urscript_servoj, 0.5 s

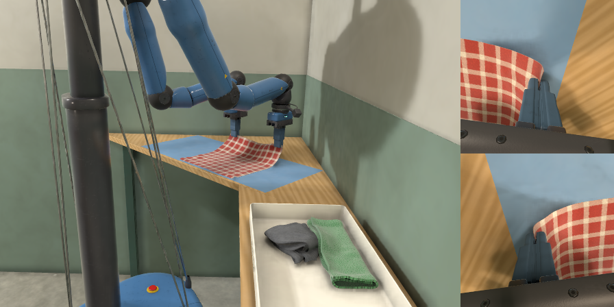R joints -25 27 71 0 -99 -85, 551 0 874, -1 0 -100, -94 -34 1, 2. L joints 1 7 100 0 -107 -72, 477 225 870, 0 0 -100, 94 33 0, 2. Torso joints 730. Base. Camera -202 -1193 1241, 40 87 -28, 91 -42 2
servoj([-0.4300, 0.4751, 1.2437, -0.0021, -1.7252, -1.4866]) # right
rq_move(250) # right
servoj([0.0250, 0.1208, 1.7398, 0.0026, -1.8609, -1.2560]) # left
rq_move(250) # left
set_torso([0.730])
set_base([0.000, 0.000, 0.0000])

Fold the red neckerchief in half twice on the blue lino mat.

servoj([-0.4287, 0.5291, 1.0379, -0.0047, -1.5608, -1.4872]) # right
rq_move(255) # right
servoj([0.0319, 0.1469, 1.6048, -0.0028, -1.7442, -1.2638]) # left
rq_move(255) # left
set_base([0.000, 0.000, -0.0002])
